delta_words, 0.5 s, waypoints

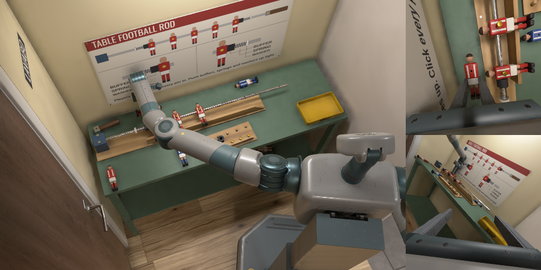R 592 1677 773, -73 12 67, 55 -48 68, 128. L -295 1714 1034, -1 100 0, 30 0 -95, 27. Base. Camera 1791, -1 89 46, 100 1 0

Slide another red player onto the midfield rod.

R right 1 tipaway 0 L right 107 up 96 away 2 ccw 16 tipright 1 close 27 B500499500
